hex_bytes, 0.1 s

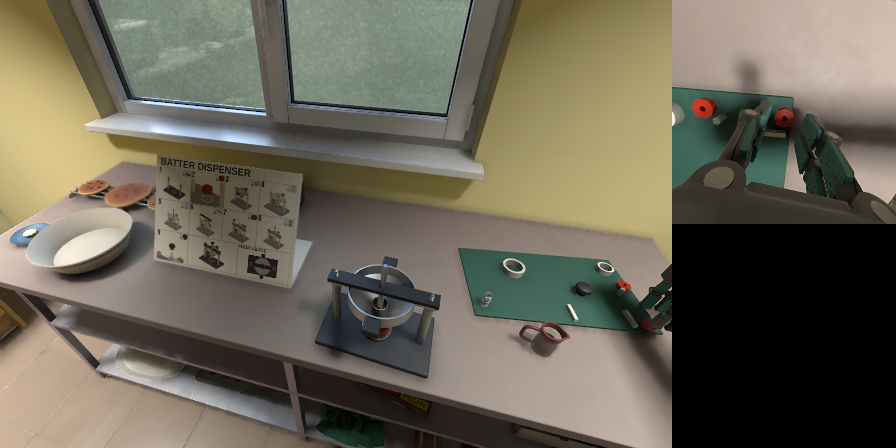R 726 601 425, 0 100 1, -33 0 -94, 42. Base. Camera 663, 0 63 78, 100 0 0

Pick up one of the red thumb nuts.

8017F98578008008009F6800800800
